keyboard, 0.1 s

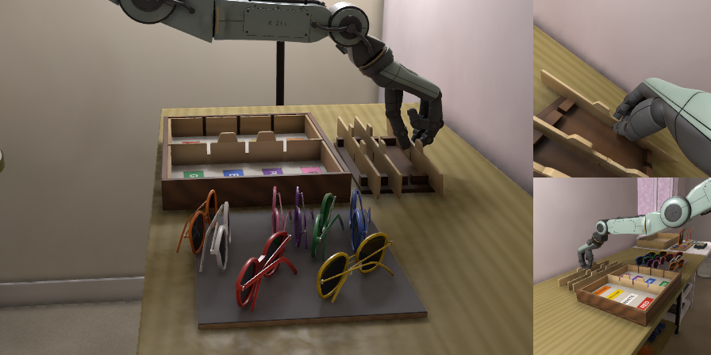R 276 413 1325, 7 100 0, 99 -7 9, 2, tips 20 44 149, 31 65 150, 8 66 150, -14 48 79. Base. Camera 467, 0 35 94, 100 0 0

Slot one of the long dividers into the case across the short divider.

> r4 x1 thumb 0 2 0 index 0 -1 0 middle 0 -1 -1
